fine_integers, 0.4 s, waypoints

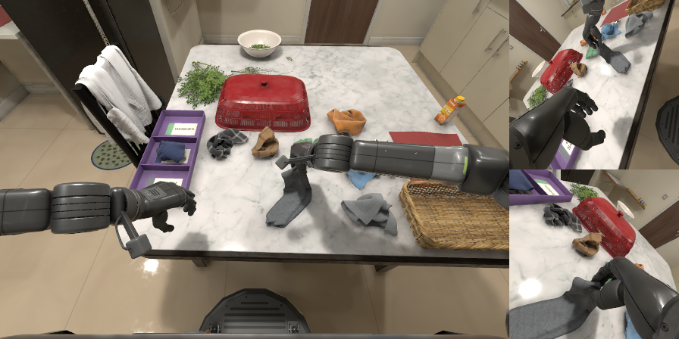R 476 -125 101, 0 1 -100, 98 20 0, 0, tips 14 43 122, 18 59 126, 4 56 125, -12 51 122, -28 53 109. L 302 179 147, 0 0 -100, -77 64 0, 40, tips 15 -19 124, 21 -74 125, 4 -74 125, -13 -75 121, -28 -77 110. Base. Head 0 52. Camera 77 1 644, 60 0 -80, 0 -100 0
47599,-12474,10087,-19847,-24291,-43,0,1441,4341,12212,1801,5922,12552,376,5609,12482,-1216,5108,12171,-2793,5280,10936,30207,17936,14658,13314,-28425,13,4007,1521,-1914,12398,2080,-7441,12542,431,-7401,12496,-1263,-7490,12144,-2802,-7687,10958,0,0,0,8,9063

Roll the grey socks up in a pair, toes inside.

49641,-12076,7810,-20139,-24055,-7,0,1933,6762,10999,1940,3975,11760,448,4780,12089,-1216,5102,12172,-2785,5277,10937,30213,17936,14634,13314,-28421,23,3959,1538,-1904,12396,2077,-7461,12542,429,-7361,12499,-1267,-7528,12140,-2796,-7732,10959,-18,20,1,-15,9043
